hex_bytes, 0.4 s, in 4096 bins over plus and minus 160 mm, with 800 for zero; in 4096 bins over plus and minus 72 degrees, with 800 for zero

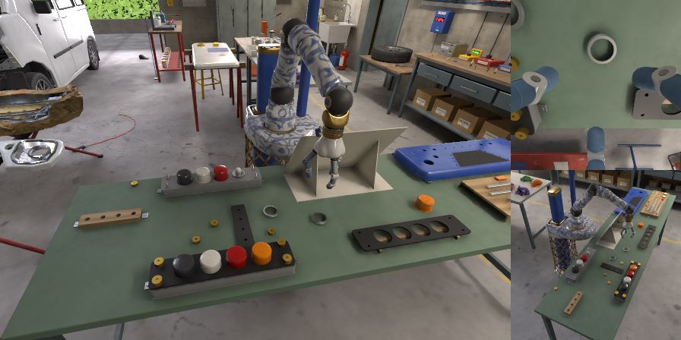R 228 512 713, -1 100 -2, 95 0 -32, 71, tips 0 -44 146, 37 22 146, -38 22 147. Base. Camera 700, 1 57 82, 100 -1 0

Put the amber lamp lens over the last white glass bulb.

9D9C3F7FC8008008007F0800800800800800800800800800800800800
